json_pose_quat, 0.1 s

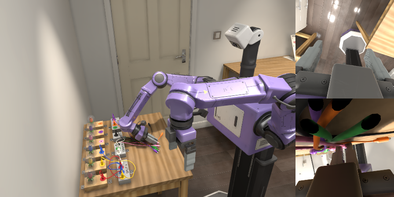R 416 -265 18, -71 41 -57, -51 -86 1, 10. L 530 249 382, 0 0 -100, 0 -100 0, 94. Base. Camera 798 718 882, -30 -83 -47, -93 36 -6
{"right": {"position": [0.416, -0.265, 0.018], "rotation": [0.119, -0.853, 0.235, 0.451], "gripper": 0.010}, "left": {"position": [0.530, 0.249, 0.382], "rotation": [0.000, 1.000, -0.001, 0.001], "gripper": 0.094}, "base": [0.000, 0.000, 0.000]}

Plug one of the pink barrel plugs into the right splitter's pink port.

{"right": {"position": [0.418, -0.267, 0.030], "rotation": [0.113, -0.864, 0.234, 0.431], "gripper": 0.000}, "left": {"position": [0.531, 0.249, 0.382]}}
